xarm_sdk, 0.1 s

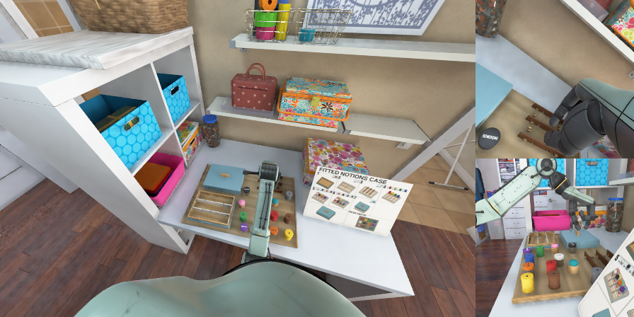R 628 210 169, 7 2 -100, 96 26 7, 3, tips 19 40 149, 22 72 150, 8 52 89, -13 49 80. Base. Head 33 46. Camera 98 43 877, 59 37 -72, 54 -84 0
arm.set_servo_cartesian([628.3, 209.6, 168.8, 175.9, -0.1, 105.0])
arm.set_gripper_position(21)
arm.move_thumb(19.4, 40.2, 148.7)
arm.move_index(21.7, 71.9, 150.1)
arm.move_middle(8.2, 52.4, 89.3)
arm.move_ring(-13.4, 48.6, 79.5)
base.move(0.0, 0.0, 0.0)
head.move(32.6, 45.9)

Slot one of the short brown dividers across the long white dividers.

arm.set_servo_cartesian([662.0, 188.4, 152.7, 175.8, -0.1, 104.9])
arm.move_thumb(19.4, 40.4, 148.6)
arm.move_index(21.4, 72.6, 150.2)
arm.move_middle(8.2, 52.4, 89.4)
arm.move_ring(-13.5, 48.9, 79.5)
base.move(0.1, 0.0, 0.0)
